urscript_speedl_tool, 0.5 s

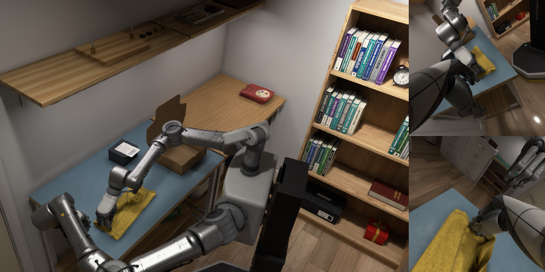R -288 1346 1069, 1 100 0, -47 0 -88, 0, tips 19 54 133, 27 59 137, 6 44 131, -12 51 132. L -374 1239 922, 0 100 0, -46 0 -89, 64, tips 12 -11 134, 25 -90 135, 7 -91 135, -12 -91 131. Base. Camera 2161, 6 60 80, 99 -10 0

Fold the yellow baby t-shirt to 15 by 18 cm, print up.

speedl(in_tool([0.000, 0.000, -0.027, 0.00, 0.00, 0.00]), a=5) # right
rq_move(255) # right
set_thumb([-0.010, -0.071, 0.036]) # right
set_index([0.011, 0.042, 0.019]) # right
set_middle([0.002, 0.025, 0.010]) # right
set_ring([0.000, 0.012, 0.000]) # right
speedl(in_tool([0.006, 0.009, 0.025, 0.20, 0.00, 0.00]), a=5) # left
rq_move(100) # left
set_thumb([-0.001, -0.003, 0.000]) # left
set_index([0.000, 0.000, 0.000]) # left
set_middle([0.000, 0.002, 0.000]) # left
set_ring([0.000, 0.000, 0.000]) # left
set_base([0.000, 0.000, 0.000])
